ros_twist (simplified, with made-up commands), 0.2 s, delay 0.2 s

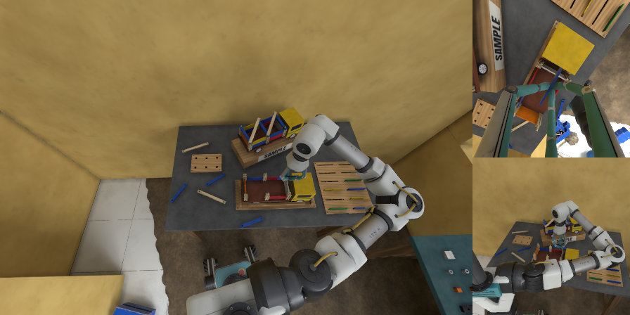R 389 -337 1008, 2 -1 -100, -97 23 -2, 1, tips 0 -9 200, 6 3 199, -4 3 198. Base. Camera 98 -28 1818, 48 -12 -87, -26 -97 -1

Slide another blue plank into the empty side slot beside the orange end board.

twist: {linear: {x: -0.028, y: 0.222, z: -0.030}, angular: {x: 0.00, y: 0.00, z: 0.00}}
gripper: {position: 0.001}
thumb: {thumb_x: 0.000, thumb_y: 0.000, thumb_z: 0.000}
index: {index_x: 0.000, index_y: 0.000, index_z: 0.000}
middle: {middle_x: 0.000, middle_y: 0.000, middle_z: 0.000}
cmd_vel: {linear: {x: 0.000, y: 0.000}, angular: {z: 0.00}}
